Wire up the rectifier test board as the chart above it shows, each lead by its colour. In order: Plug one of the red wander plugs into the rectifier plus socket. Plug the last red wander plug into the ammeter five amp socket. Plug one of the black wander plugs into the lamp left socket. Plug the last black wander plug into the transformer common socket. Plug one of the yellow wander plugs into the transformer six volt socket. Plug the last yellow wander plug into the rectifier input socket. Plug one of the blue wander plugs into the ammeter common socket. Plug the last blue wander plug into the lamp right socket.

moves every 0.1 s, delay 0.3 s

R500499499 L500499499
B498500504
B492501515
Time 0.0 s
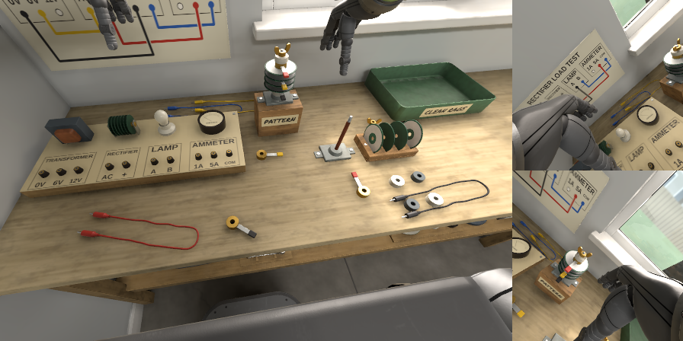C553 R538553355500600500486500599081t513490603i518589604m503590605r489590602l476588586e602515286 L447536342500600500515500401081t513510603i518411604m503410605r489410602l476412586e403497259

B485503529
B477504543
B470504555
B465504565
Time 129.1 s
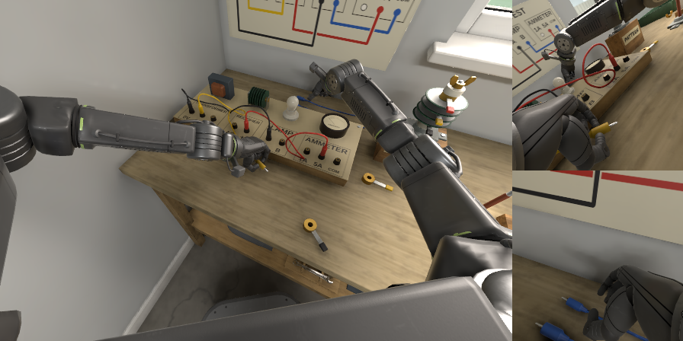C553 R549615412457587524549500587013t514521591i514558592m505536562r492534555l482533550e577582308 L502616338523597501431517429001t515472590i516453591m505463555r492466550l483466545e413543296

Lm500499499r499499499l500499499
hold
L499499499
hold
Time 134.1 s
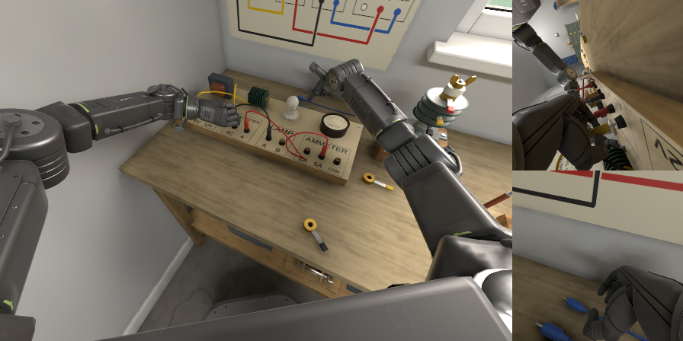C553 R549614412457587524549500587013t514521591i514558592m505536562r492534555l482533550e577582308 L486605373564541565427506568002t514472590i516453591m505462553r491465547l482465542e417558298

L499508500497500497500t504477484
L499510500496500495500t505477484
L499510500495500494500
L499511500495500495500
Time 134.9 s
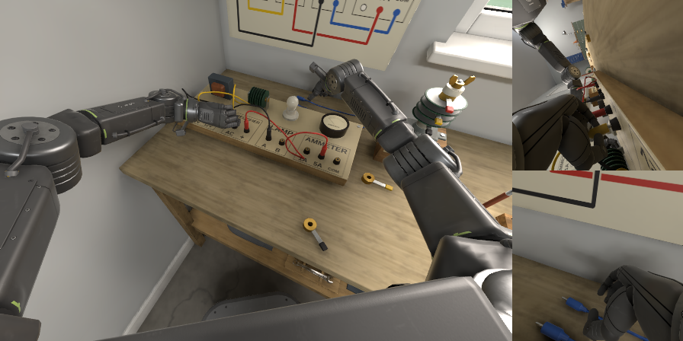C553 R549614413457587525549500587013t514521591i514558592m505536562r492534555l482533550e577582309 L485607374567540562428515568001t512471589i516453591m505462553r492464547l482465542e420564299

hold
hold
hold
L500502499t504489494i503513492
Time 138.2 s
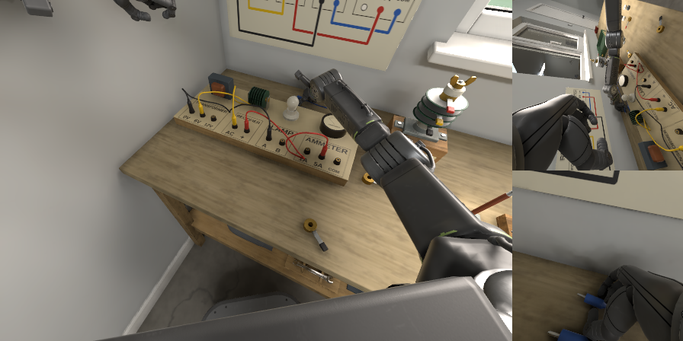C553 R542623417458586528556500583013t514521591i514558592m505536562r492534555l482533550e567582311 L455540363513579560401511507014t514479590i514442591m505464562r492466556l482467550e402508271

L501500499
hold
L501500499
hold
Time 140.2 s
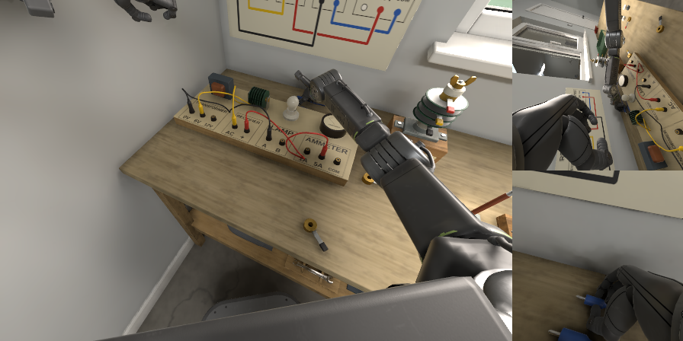C553 R542623416458586528556500583001t513528590i516546591m506536559r492534552l483533548e567582311 L456540363513579560401511507014t514479590i514442591m505464562r492466556l482467550e402508271

R500480499
R500474499m500500498r500500498l500501498
R500468498
R500471498m500501498r500501498
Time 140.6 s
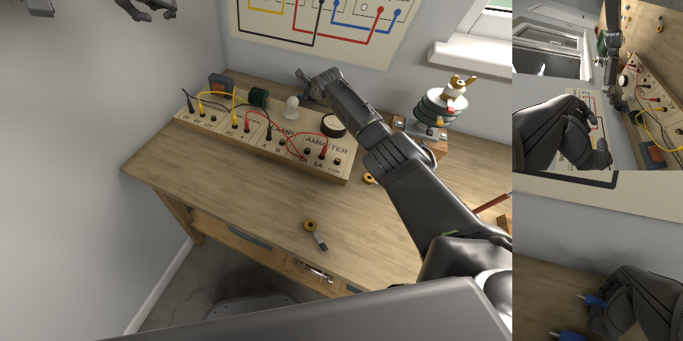C553 R542620416458586528556500583001t513528590i516546591m506536555r492534550l482533545e568582311 L456540363513579560401511507014t514479590i514442591m505464562r492466556l482467550e402508271

R500480498
hold
hold
hold
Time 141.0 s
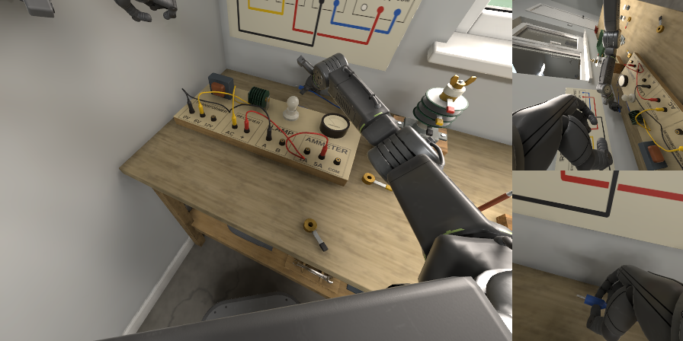C553 R542611416459586528556500583002t513528590i516546591m506537553r492534548l482534544e570579311 L456540363513579560401511507014t514479590i514442591m505464562r492466556l482467550e402508271

Rr499501499l500501499
R500495498500499498500
R500473498502495491500
R501447496503491482500
R501427495505487476500
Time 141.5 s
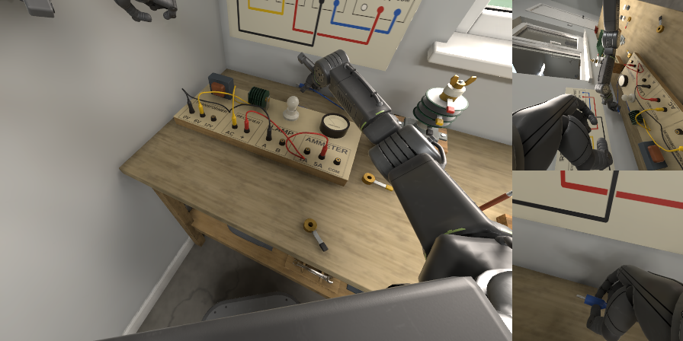C553 R542610416459587528556500583002t513528590i516546591m506537553r491535547l482535543e570579311 L456540363513579560401511507014t514479590i514442591m505464562r492466556l482467550e402508271

R500420494505486472500e505463508
R500418494506485471500e502461509
R499419494506485470500e500458508
R498421493506485470500
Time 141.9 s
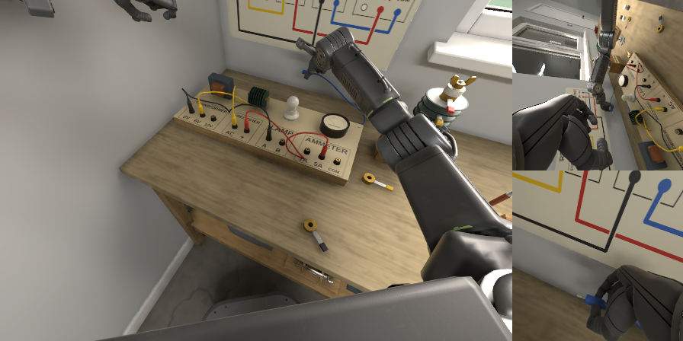C553 R543591415476593528543484589002t513528590i516546591m506537553r491535547l482535543e572571313 L456540363513579560401511507014t514479590i514442591m505464562r492466556l482467550e402508271

R497423493506485470500
R496424493506484470500
R495426493506484470500
R495428493506484470500
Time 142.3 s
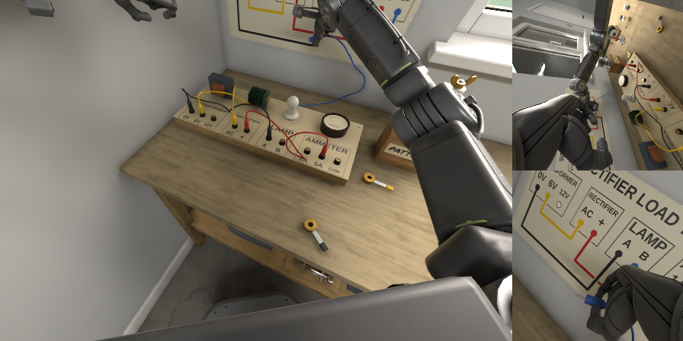C553 R543564414504594533519467593002t513528590i516546591m506537553r491535547l482535543e573557316 L456540363513579560401511507014t514479590i514442591m505464562r492466556l482467550e402508271

R495429493506485470500
R496429493506485470500
R496430492506484470500e490462496
R496430492506484470500e490461494
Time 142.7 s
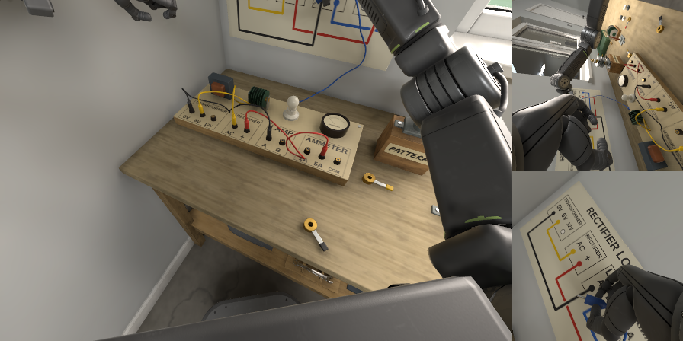C553 R543540412529586542489460591002t513528590i516546591m506537553r491535547l482535543e570545316 L456540363513579560401511507014t514479590i514442591m505464562r492466556l482467550e402508271

R496430492507484470500t504521487i504481486r500501499
R496429492507484470500
R496428491507484471500
R493428486507484473500
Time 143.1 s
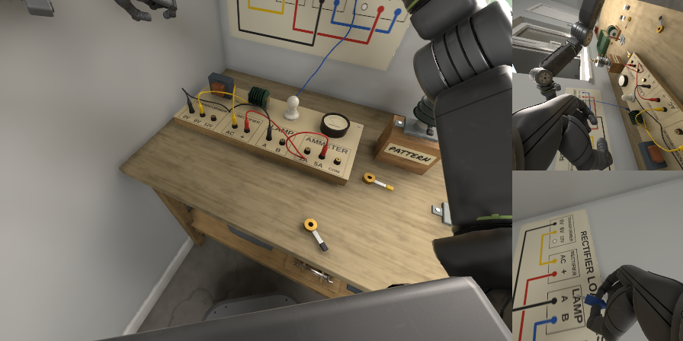C553 R542517411547570554459463584002t513528590i516546591m506537553r491535547l482535543e567532315 L456540363513579560401511507014t514479590i514442591m505464562r492466556l482467550e402508271

R488429477507484475500
R479438464507485480500
R471449451507485485500
R465463441507485491500e519491492
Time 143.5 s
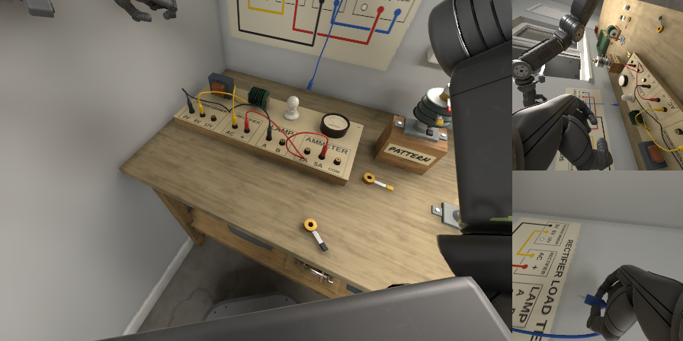C553 R540493408555549568435474571002t513528590i516547591m506537553r491536547l482535543e562520311 L456540363513579560401511507014t514479590i514442591m505464562r492466556l482467550e402508271

R462474436506486496500e522494492
R460480433506486500500e524488487
R458484432505486501500e523480481
R457488432504485501500e520475477
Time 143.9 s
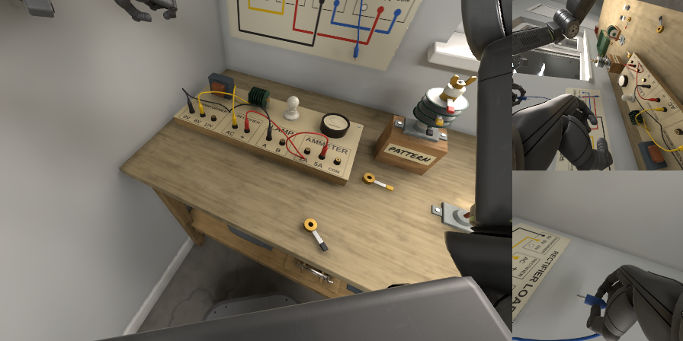C553 R529477391548535580420479557002t513528590i516547591m506537553r491536547l482535543e567516308 L456540363513579560401511507014t514479590i514442591m505464562r492466556l482467550e402508271

R455493433503485500500e515475477
R453500435502484499500e511478479
R451508437501484498500e506482484
R450517440501483497500e501489491
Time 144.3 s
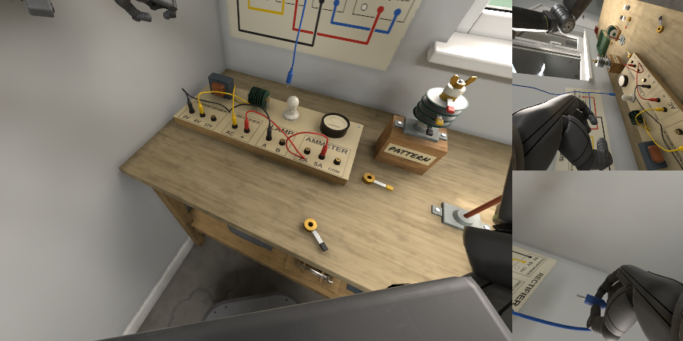C553 R514472369534530589412476542002t513528590i516547591m506537553r491536547l482535543e574509301 L456540363513579560401511507014t514479590i514442591m505464562r492466556l482467550e402508271

R449523443501482496500e496495497
R448526445501482495500e491498501
R448528446500482494500e486498503
R449532446499484494500e482497505
